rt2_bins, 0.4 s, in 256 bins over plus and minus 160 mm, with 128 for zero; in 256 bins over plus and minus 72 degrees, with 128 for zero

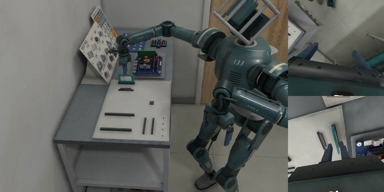R 411 -565 953, 0 0 -100, -57 -82 0, 24. L 413 262 1115, 0 0 -100, 0 100 0, 110. Base. Camera 1015 811 1916, -37 -70 -62, -87 50 -4

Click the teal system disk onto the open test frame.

0 128 128 105 128 128 128 199 128 128 128 128 128 128 0 128 128 128
